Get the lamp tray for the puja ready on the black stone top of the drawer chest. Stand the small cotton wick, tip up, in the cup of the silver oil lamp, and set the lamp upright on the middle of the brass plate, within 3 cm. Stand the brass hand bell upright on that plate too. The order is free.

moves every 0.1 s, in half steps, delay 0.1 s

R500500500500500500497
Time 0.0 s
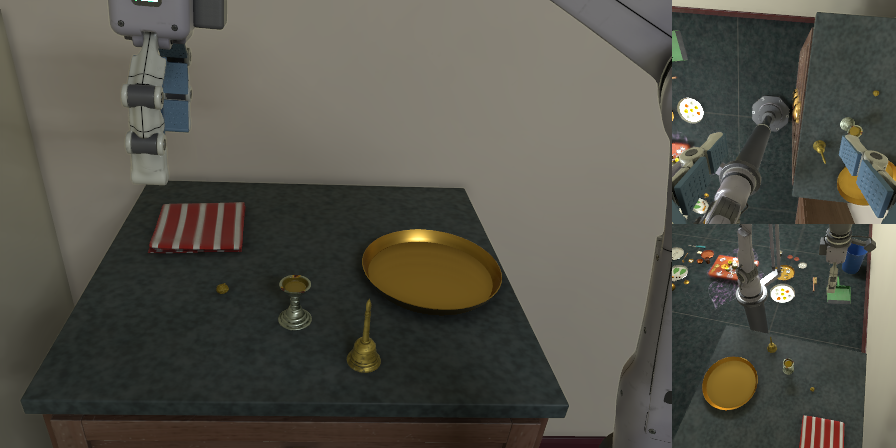C530 R468546356494600494491505599106

R500506506501500502500
R500514515500500504491
R501526530497498510500
R503540544498498516491
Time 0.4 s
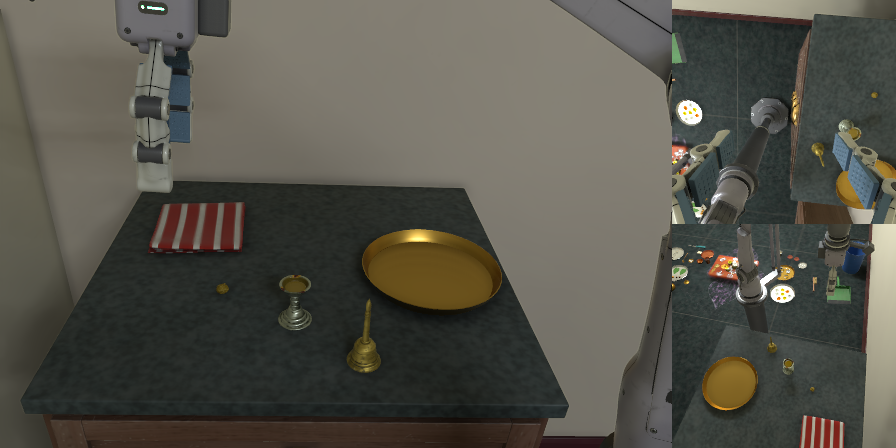C530 R468550360490599493490506599097

R502552558499498520500
R502562568498498522490
R502566575497498525500
R503566576498498527490
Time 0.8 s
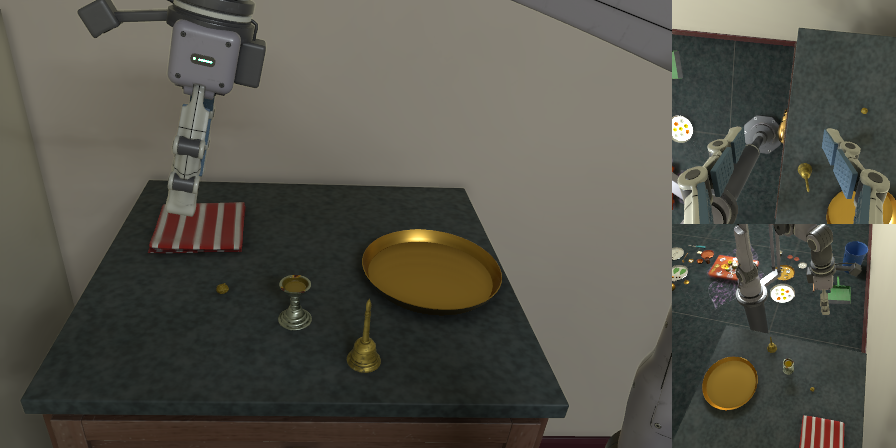C530 R469563374474596491488505599079

R503566576498496527500
R503568576498496527491
R503566576499498524500
R503566576499498524490
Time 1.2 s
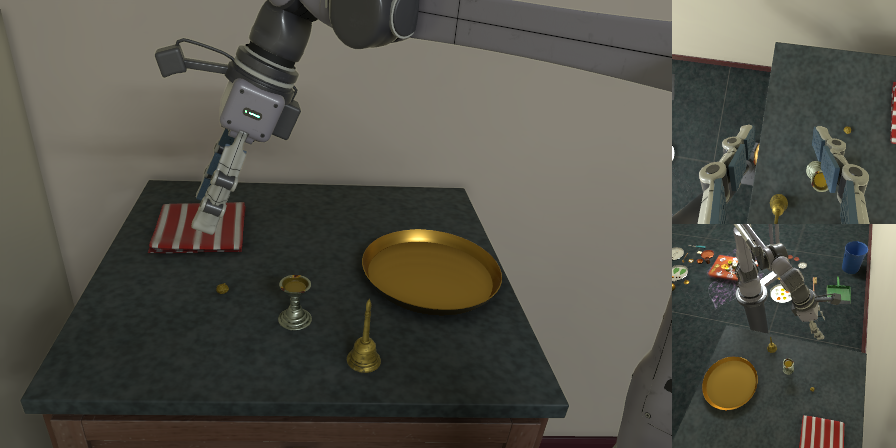C530 R470577391456589489484504599060

R503566576497498525500
R503566576497498525491
R502566575499498524500
R502570575499498524493
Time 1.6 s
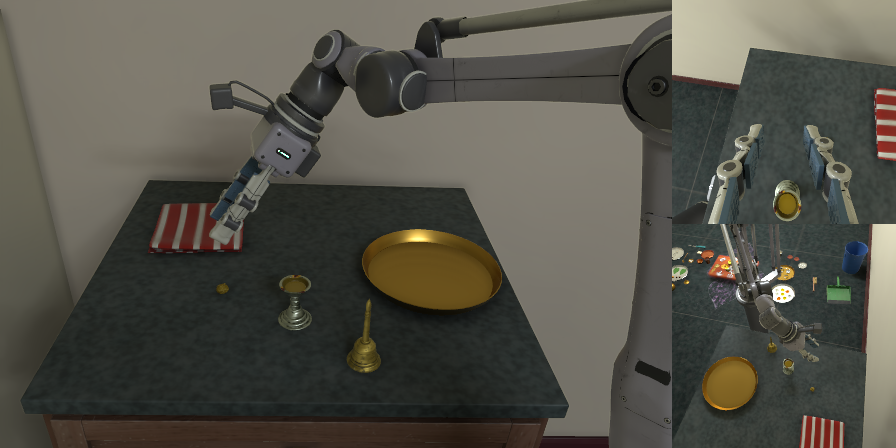C530 R470592408440579487482503598042

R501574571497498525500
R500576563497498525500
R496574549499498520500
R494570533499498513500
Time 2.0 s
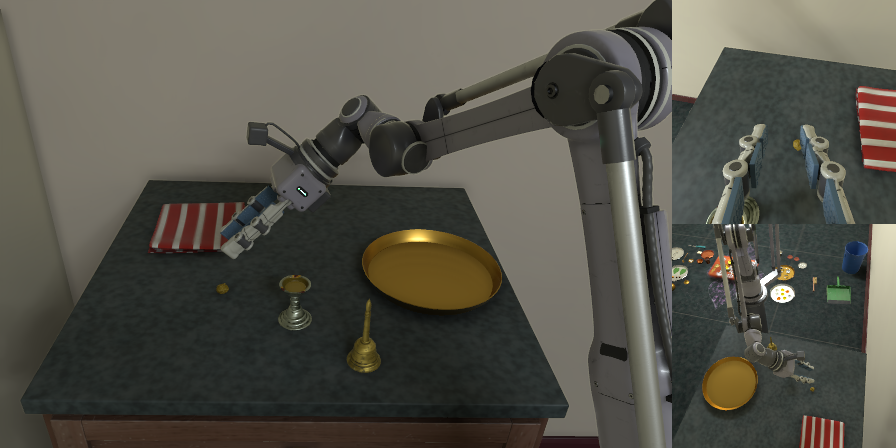C530 R470609422427566484480501598034

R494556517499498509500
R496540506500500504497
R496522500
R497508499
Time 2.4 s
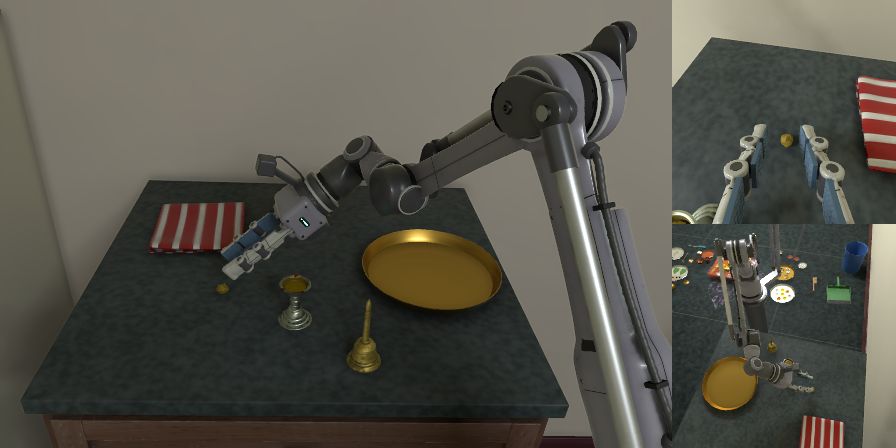C530 R469618424424562483479500598031

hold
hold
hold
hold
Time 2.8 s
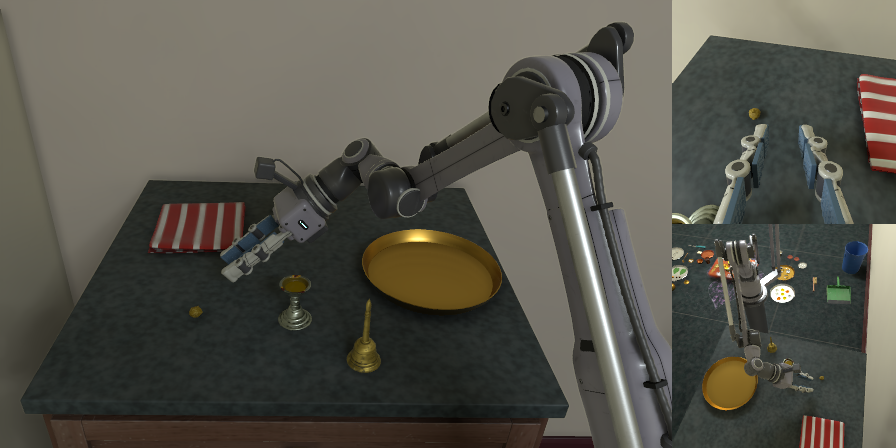C530 R469618424424563484479500598031

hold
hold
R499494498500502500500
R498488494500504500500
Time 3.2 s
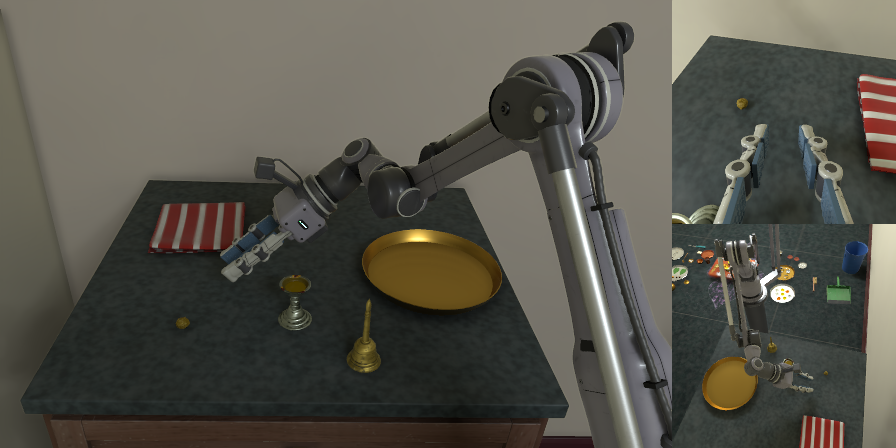C530 R469618424424563484480500598031

R495488487500510500500
R492492480500516500500
R486494471500524500500
R483496464500530500500
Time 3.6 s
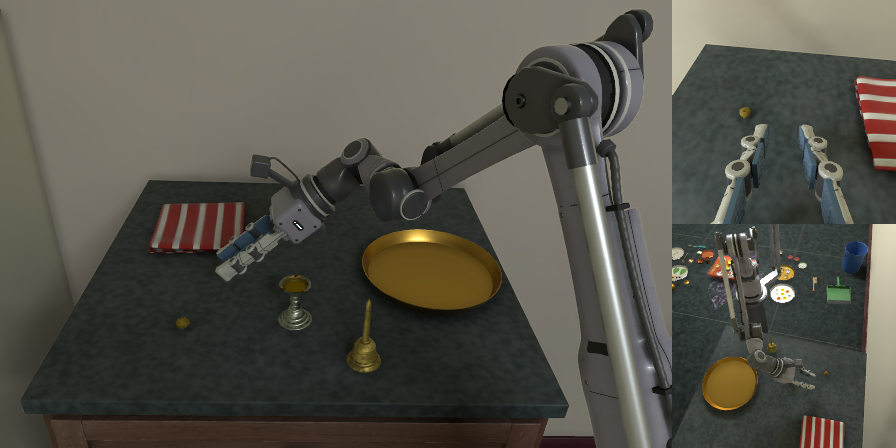C530 R467616420423563493491500600031

R483498457500534500500
R482500456502534499500
R482502456502534499500
R483502457500534500500
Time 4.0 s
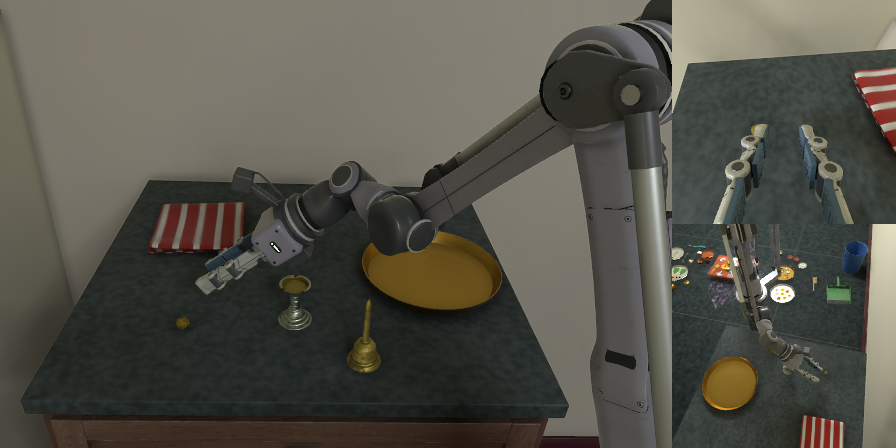C530 R463616410423563513517500599031

R483504459499534498500
R485506463499534498500
R487510468500528500500
R489512479500522500500
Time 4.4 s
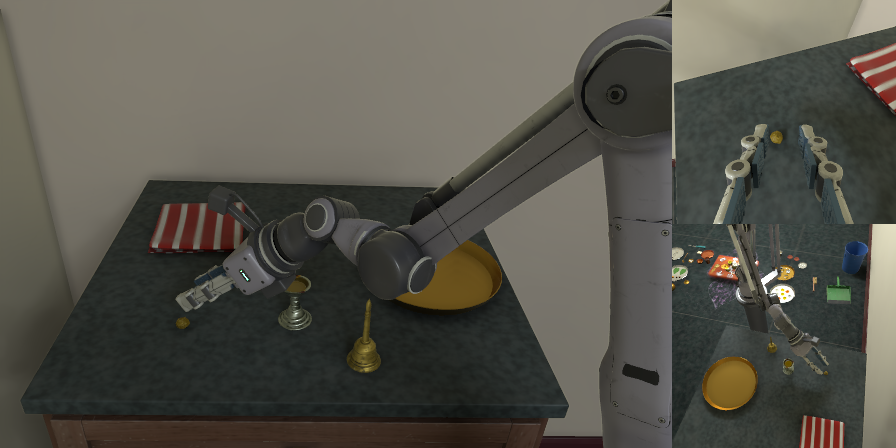C530 R459617402429563531540500592031

R493516488500516500500
R496516495498510501500
R497510499
R498504501500502500500
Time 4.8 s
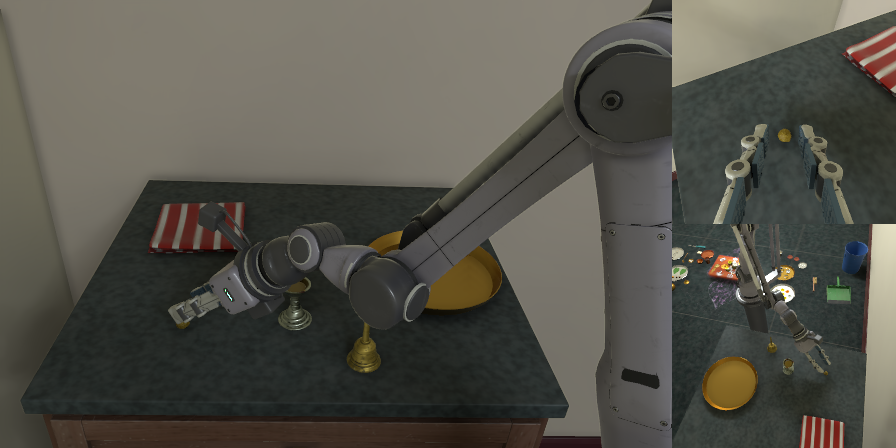C530 R458620400432563537547500588031

hold
hold
R497506503
R491514506
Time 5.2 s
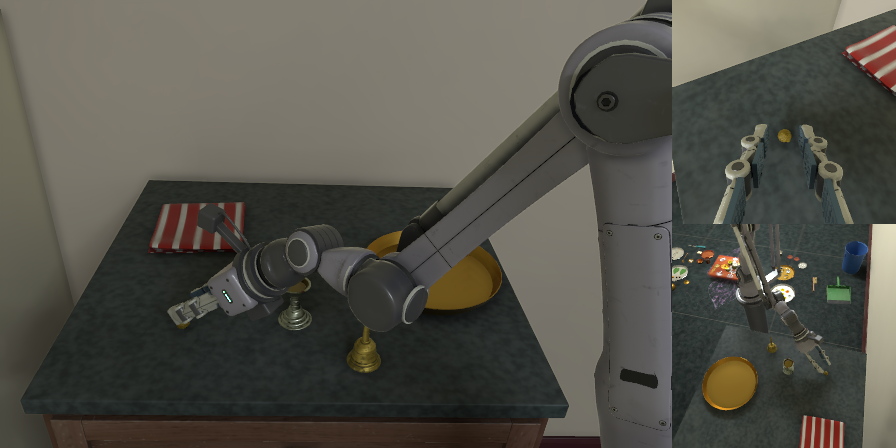C530 R458620401432563537548500588031

R489522509
R485524510
R486520508
R491516504
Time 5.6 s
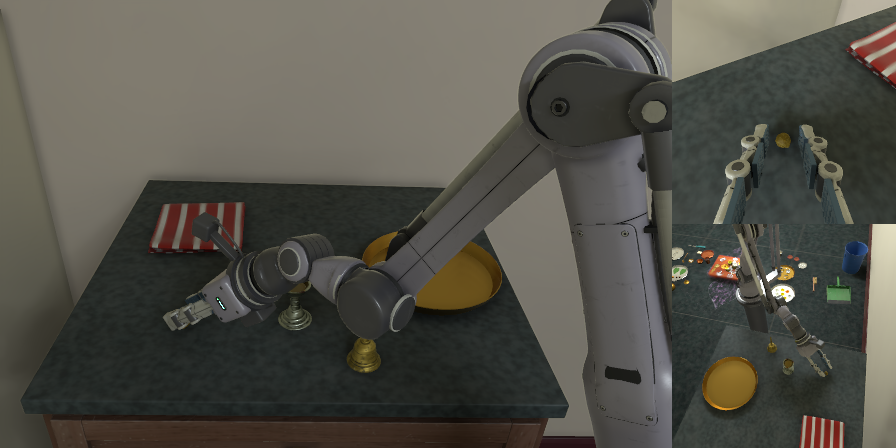C530 R455625403432563537548500588031

R496508502
hold
R501500502500500500480
hold
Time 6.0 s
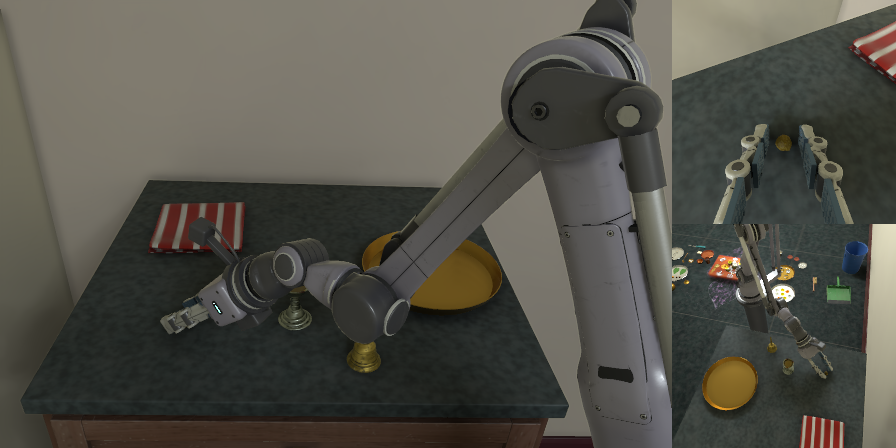C530 R455626403432563537548500588030

R500500500
hold
R500498500
R503488501500498500495
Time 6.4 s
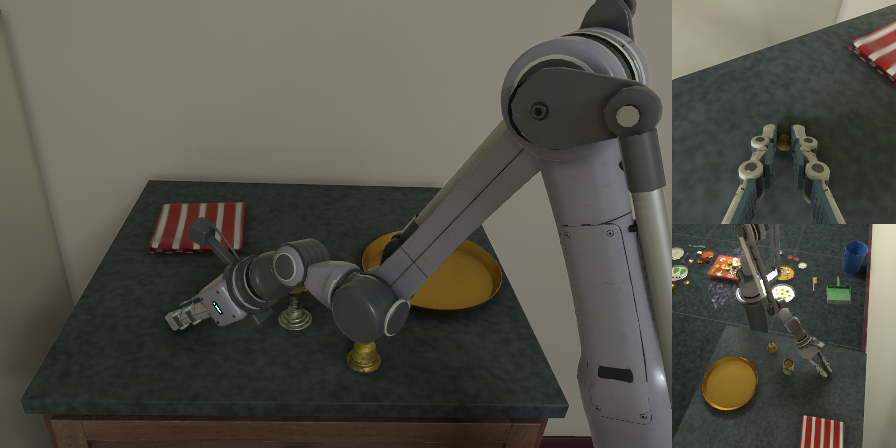C530 R455626403432563537548500588015

R507476501500494500500
R513458501500492500500
R518442501500488500500
R532432504500484500500
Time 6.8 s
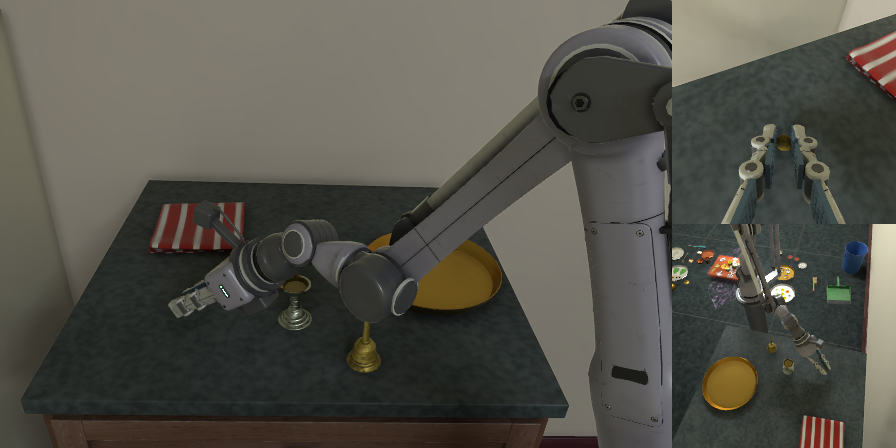C530 R457617403430564533542500591015

R546430507501482502500
R561444508501480502500
R573462509501480502500
R585480513501480502500
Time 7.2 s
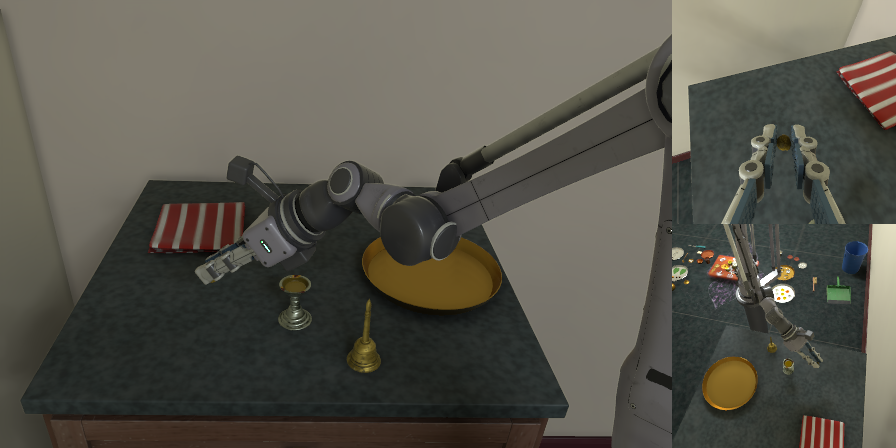C530 R470605405426563523529500596015

R588494514500480500500
R581502515500484500500
R567508512500488500500
R548512506
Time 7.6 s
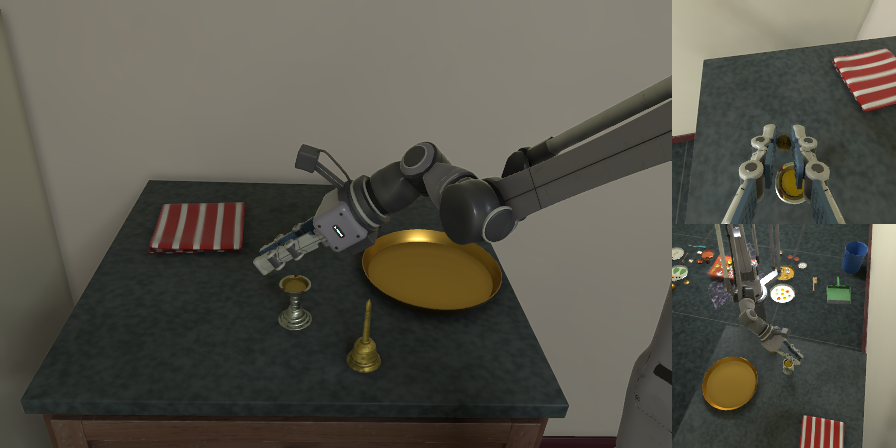C530 R488605408423562514517500599015

R529510503499496498500
R514506503
hold
hold
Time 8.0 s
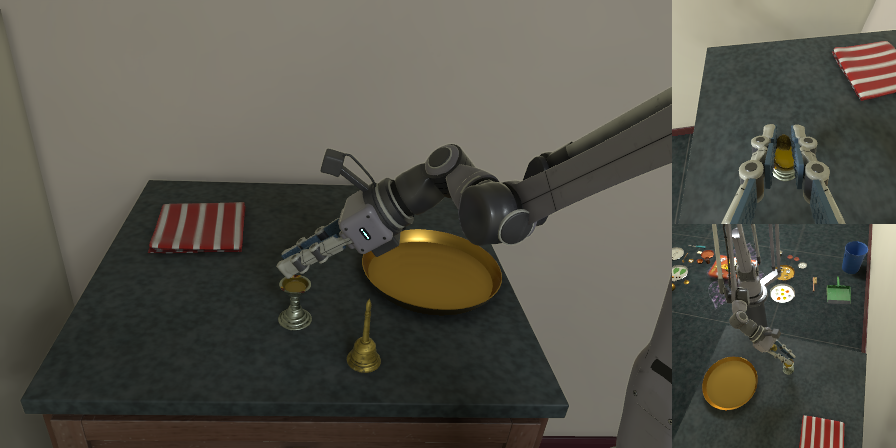C530 R492606408423563512515500599015

hold
R503508501
R507516501
R509518501
R506518500
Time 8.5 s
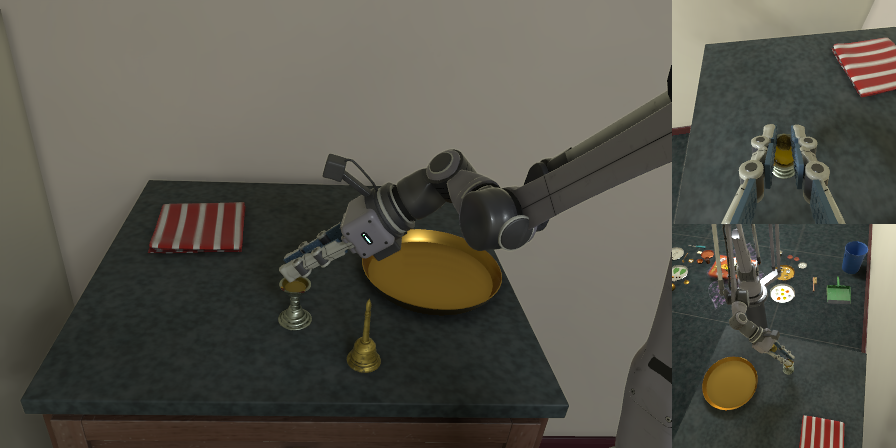C530 R493609409423563512516500599015

R504516500
R503512501
hold
R500502500500500500510
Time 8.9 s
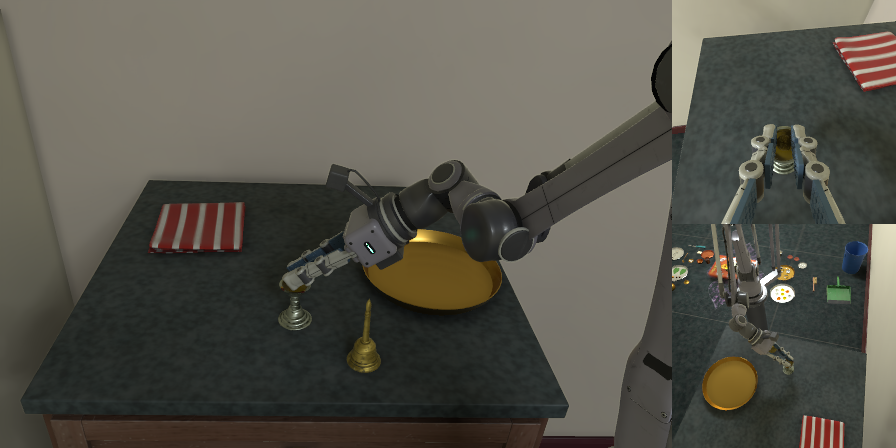C530 R494611409423563512515500599015

R500502500500500500507
R500500500
hold
R500500500500500500540
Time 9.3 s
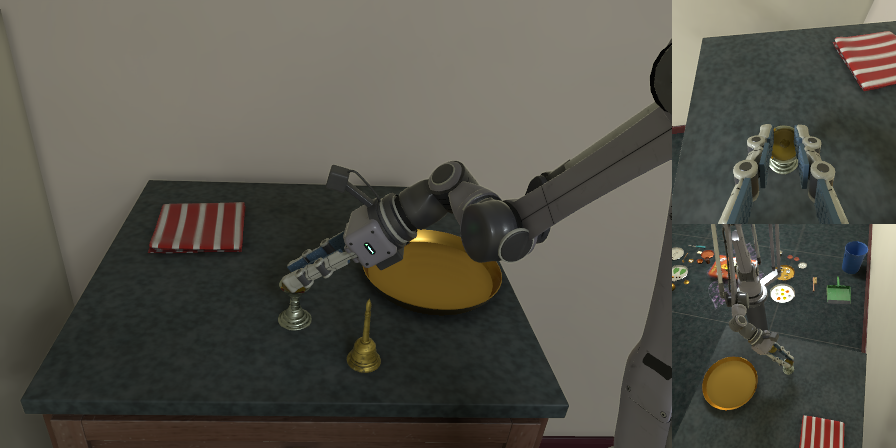C530 R494611409423563512515500599022

R500498500500500500540
R500496500500500500540
hold
hold
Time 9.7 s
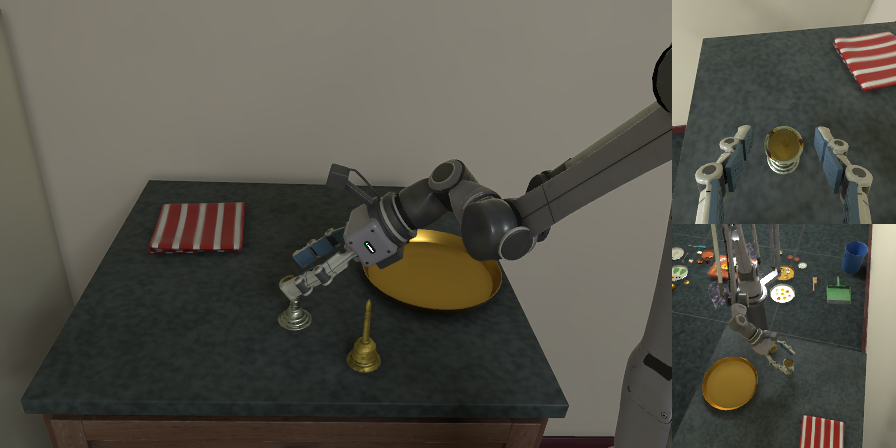C530 R494611409423563512515500599064

hold
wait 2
R498510501499500498500
R496520502498500496500
R496524500
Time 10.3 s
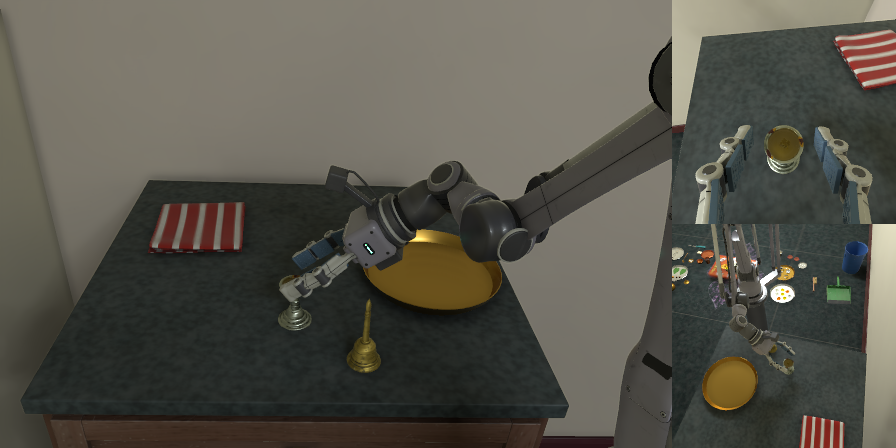C530 R493613409424564512516500599064

R496520500
R498512501
R500504500
hold
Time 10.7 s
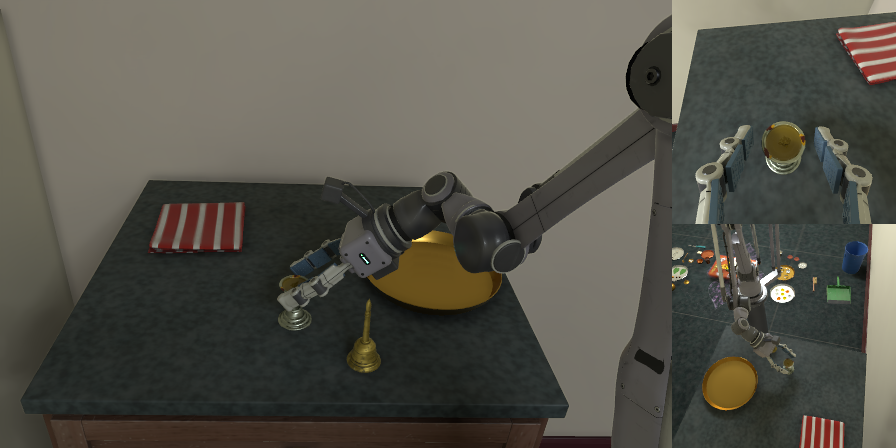C530 R493616409424564512515500599064

R500500500499500498471
hold
hold
hold
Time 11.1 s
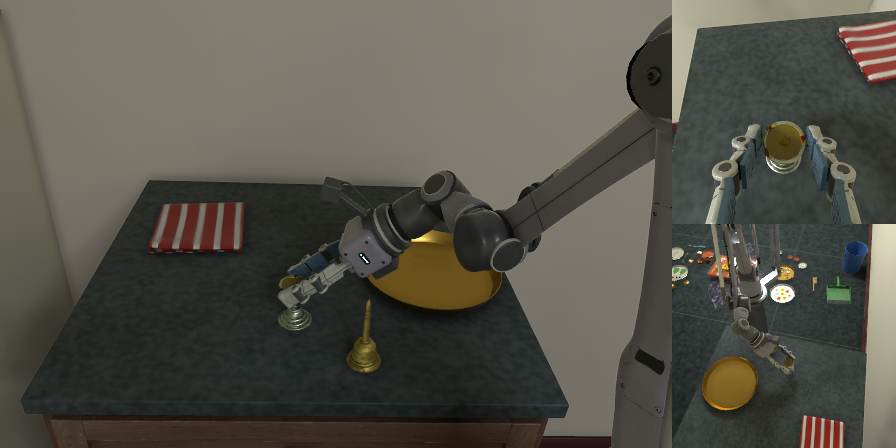C530 R493616409425565512515500599041

R500498500
R503488501500504500500
R506476504500508500492
R511468506500514500500
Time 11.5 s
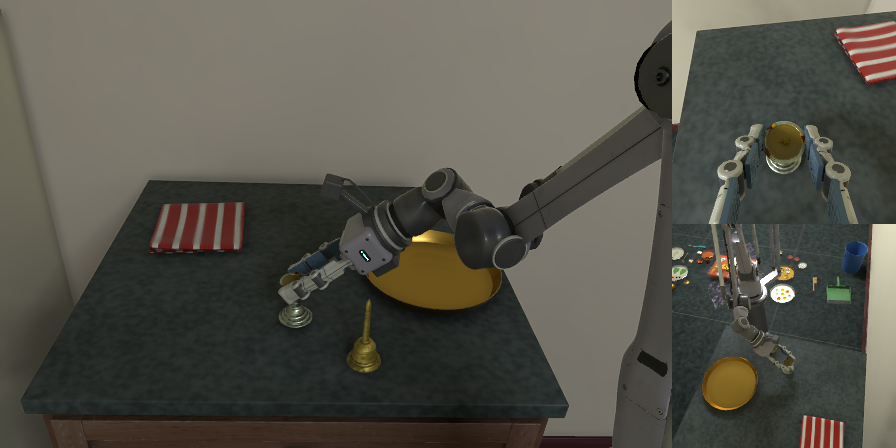C530 R494613409425565514518500598040

R517462510501520502500
R531466518501526502500
R542474524500530500500
R551482529500534500500
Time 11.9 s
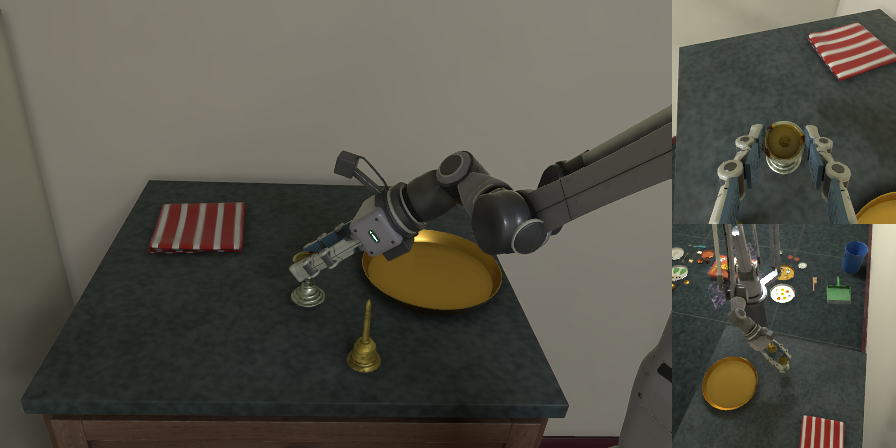C530 R500606413429565527536500593040

R555488534502538499500
R560494536502540499500
R562498535500540500500
R561500534500540500500
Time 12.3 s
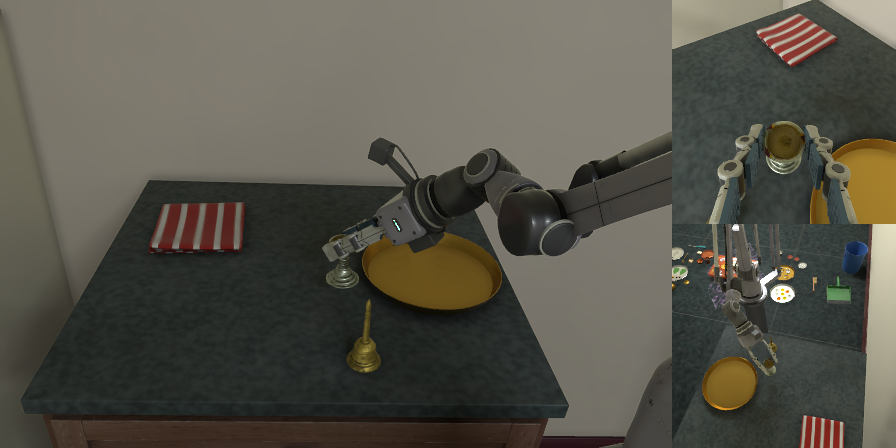C530 R513604420440565547561500579040

R561500534500540500500
R564500535500540500500
R564502536499538498500
R564506536501538497500
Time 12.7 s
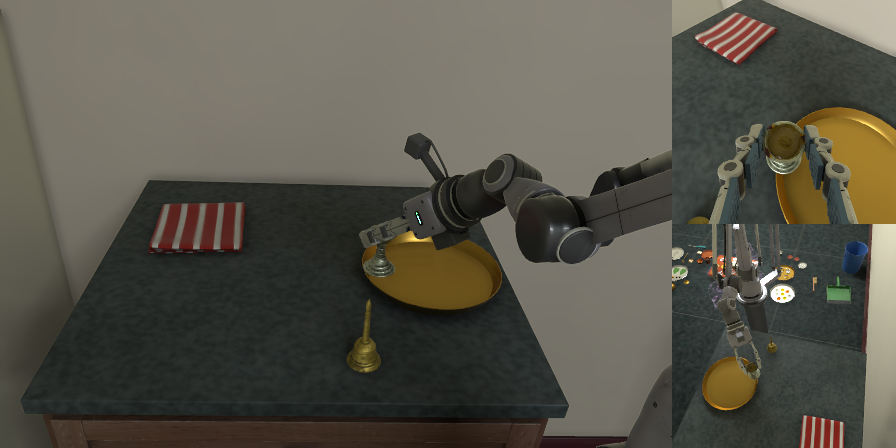C530 R529604429458565564584500555040

R566510536502538499500
R560514532500532500500
R551516529499524498500
R539516521499516498500
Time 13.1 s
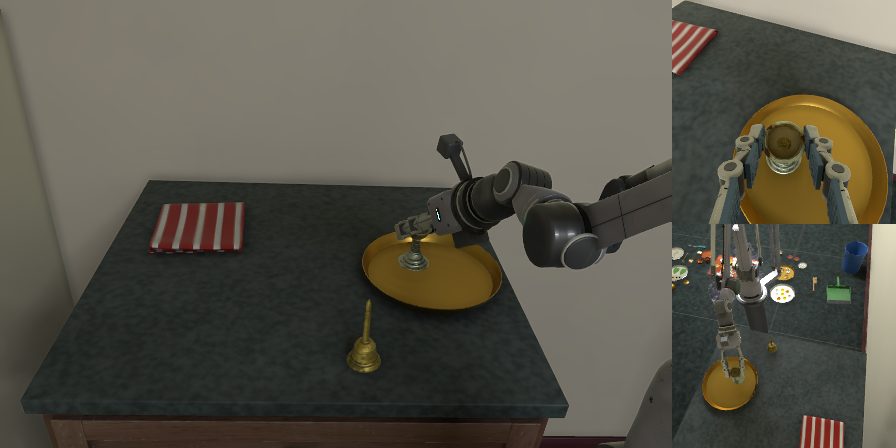C530 R541608436473565571593500536040

R525514514500510500500
R513508506500506500500
hold
hold
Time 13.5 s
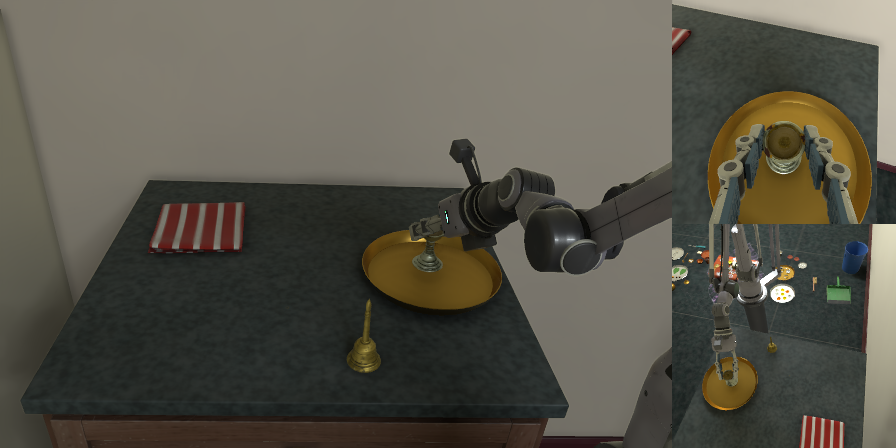C530 R544609437476565572595500532040

hold
hold
hold
hold
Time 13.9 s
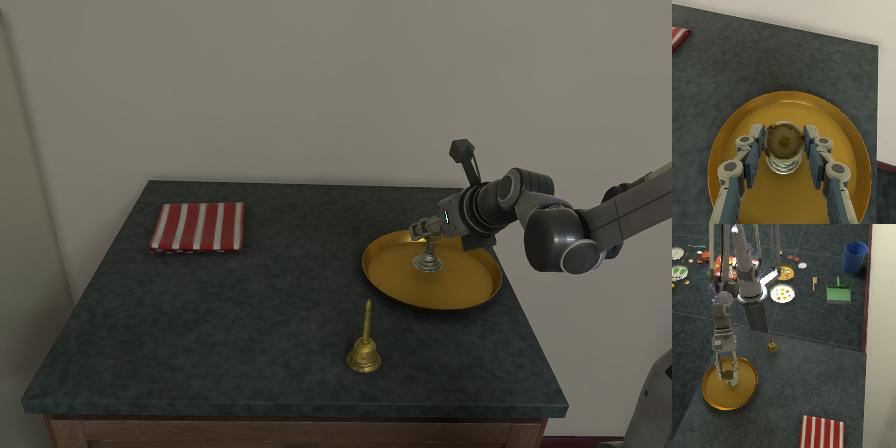C530 R543609437475565572595500532040

hold
hold
hold
R503508503
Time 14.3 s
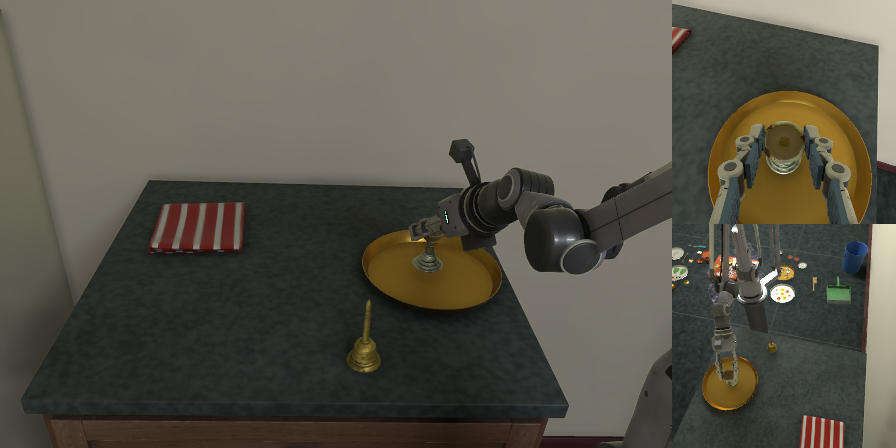C530 R543609437475565572595500532040

R507516506
R509520507
R509522505
R505518502
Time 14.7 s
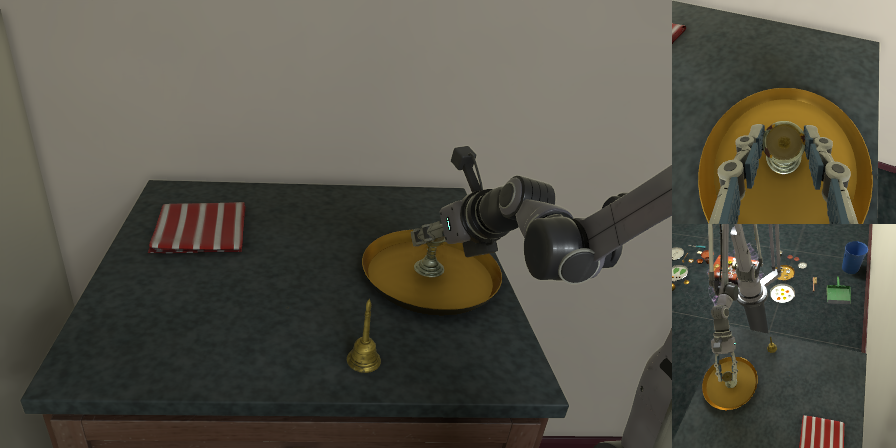C530 R545613438475565572595500532040

R503514501
hold
R500502500500500500523
hold
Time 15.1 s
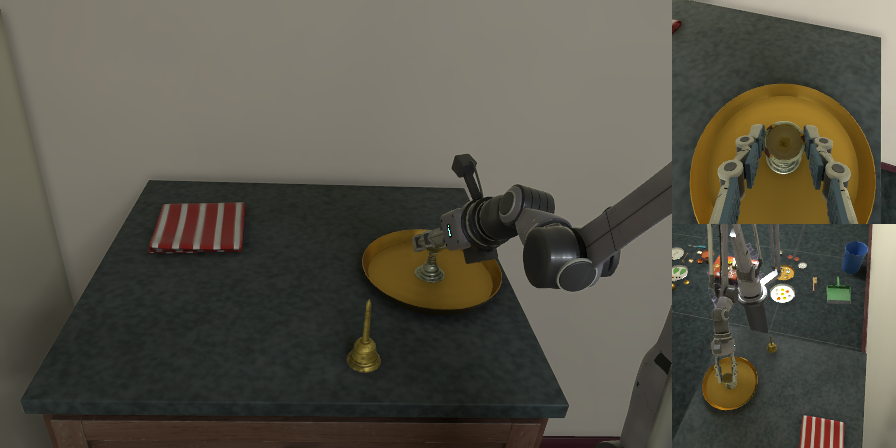C530 R545615438475565572595500532043

hold
hold
R500498500
R501490493500498500500
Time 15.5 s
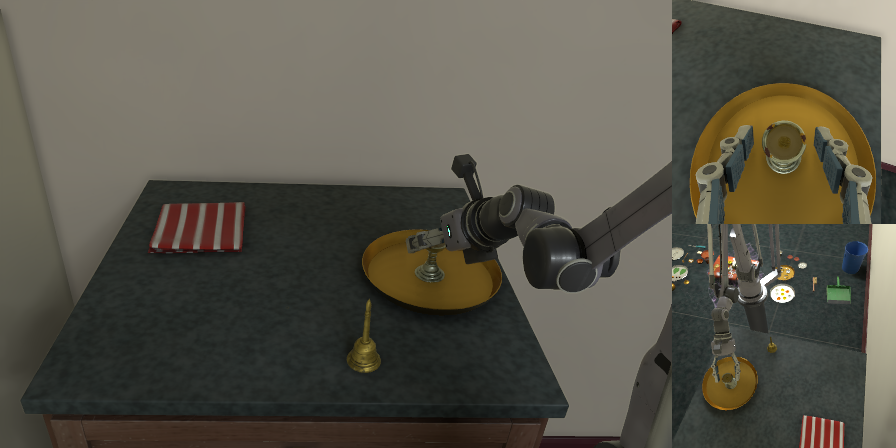C530 R545615438475565572595500532063

R504478483500494500500
R506464467500490500500
R504454451500486500500
R493458429500480500500
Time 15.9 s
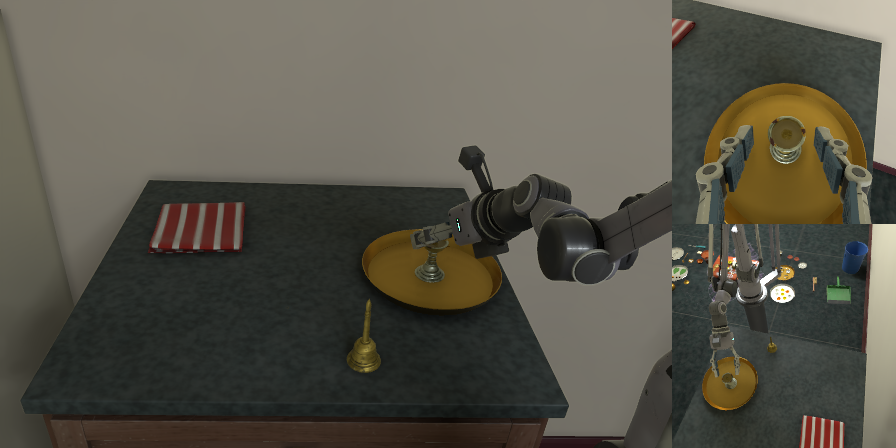C530 R546608431471565570592500539063

R477468412497476499494
R467480403497472499500
R460490402500472500489
R456494401500472500500
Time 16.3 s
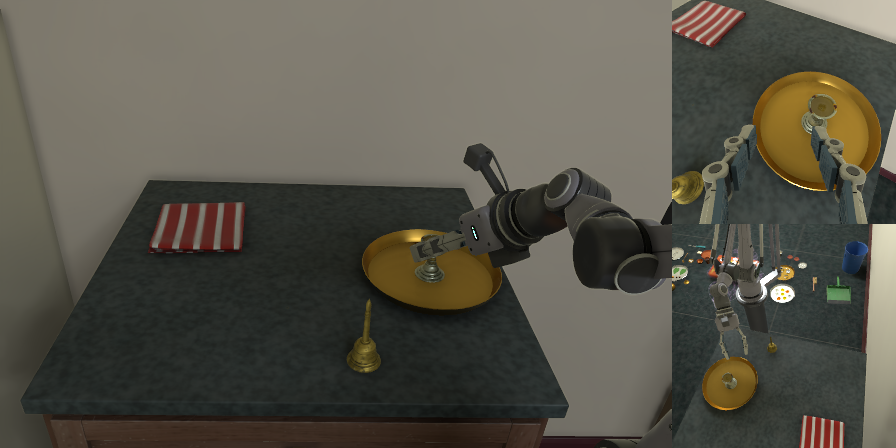C530 R540602411458566562583500556050

R454498402500472500493
R455502404498472501500
R458504411498474501493
R460506428498478501500
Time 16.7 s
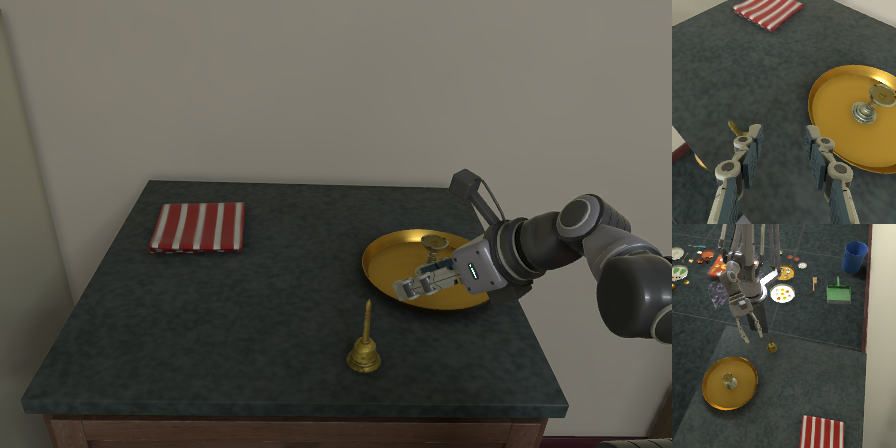C530 R530602390447567552570500571036

R466510447498482501496
R474512474500488500500
R482512492
R492508501
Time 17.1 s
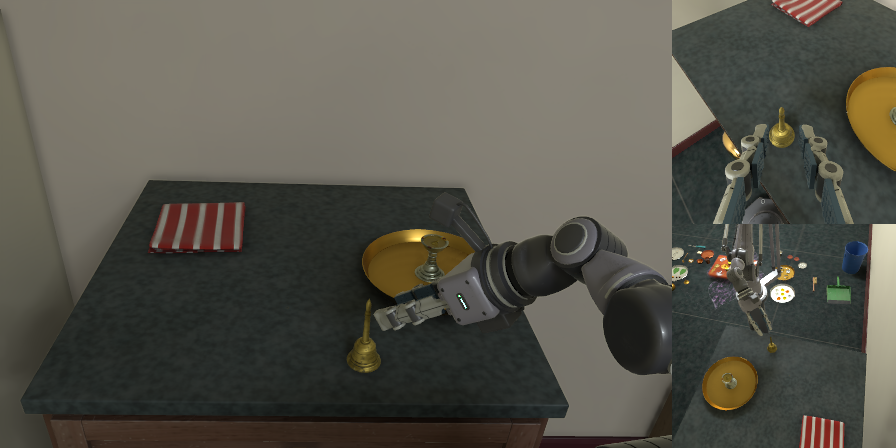C530 R524605383443567547563500577032

hold
hold
R500500500
R498502501
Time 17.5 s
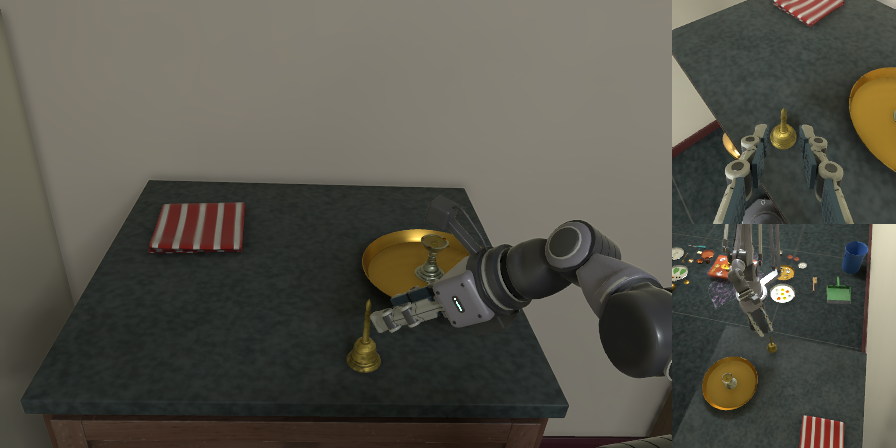C530 R524605383443567547563500577032

R493510505
R486520512
R477532518
R472540522
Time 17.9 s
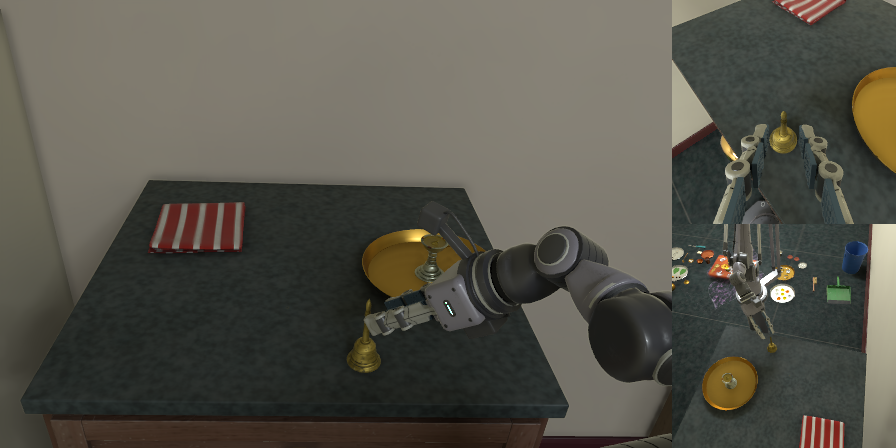C530 R521609385443567547563500577032

R476534521
R482524514
R491514506
hold
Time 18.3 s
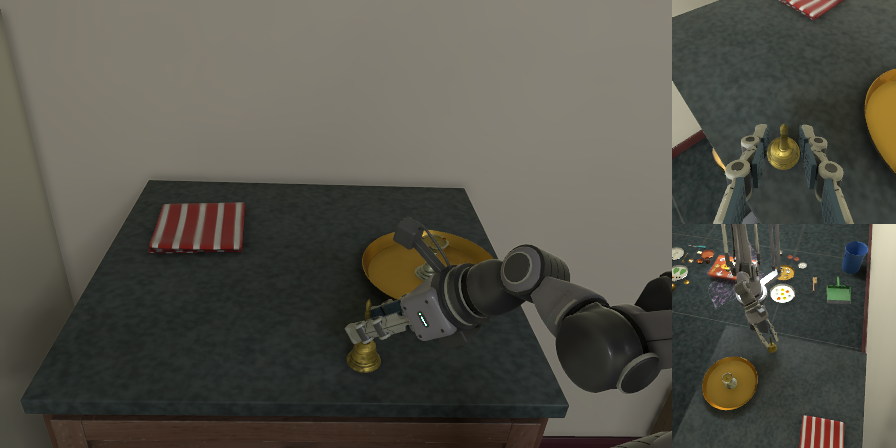C530 R517615389442567547563500577032

R500500500
R500500500500500500468
R500500500
hold
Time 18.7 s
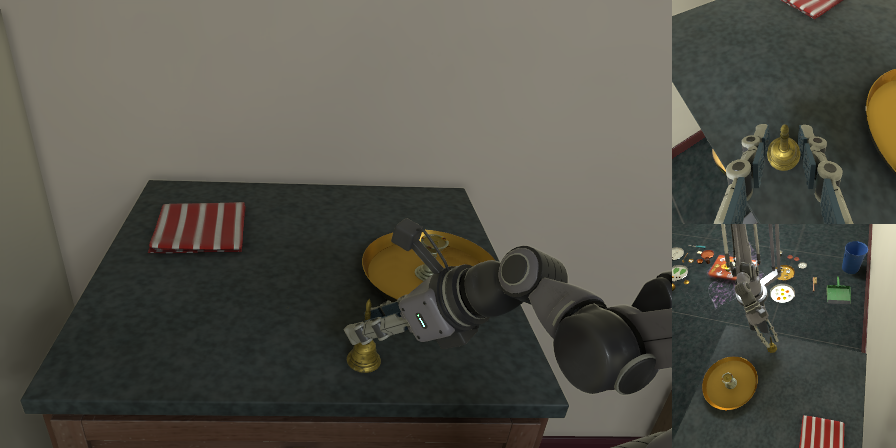C530 R517615389442567547563500577007

hold
hold
hold
R501496502
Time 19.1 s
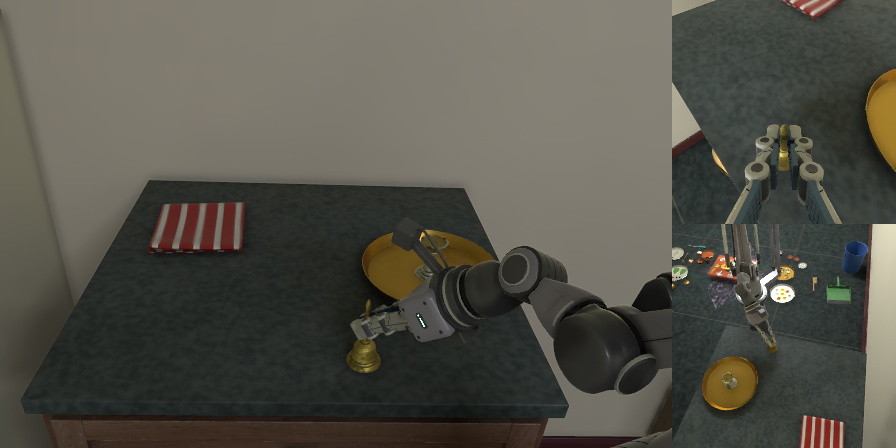C530 R517615389442567547563500577007

R502486504
R503472507500504500500
R510460520500508500500
R518454534500510500500
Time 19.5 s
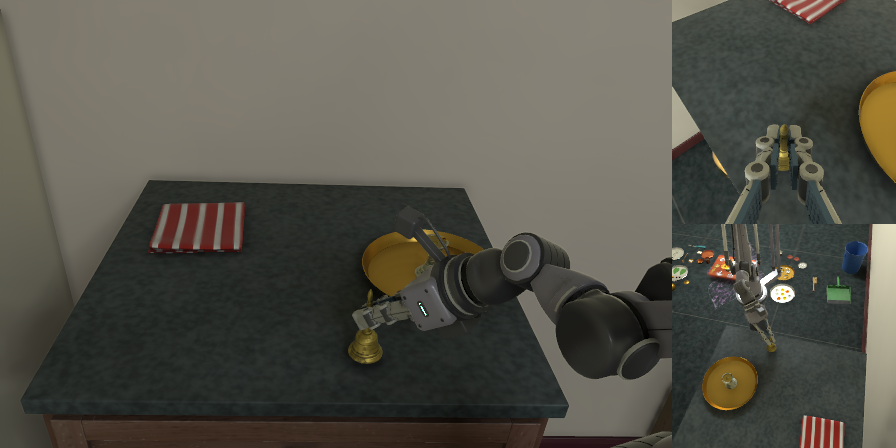C530 R518610391444567549566500576007

R530460559500512500500
R539474581500516500500
R547488595500518500500
R547498595500518500500
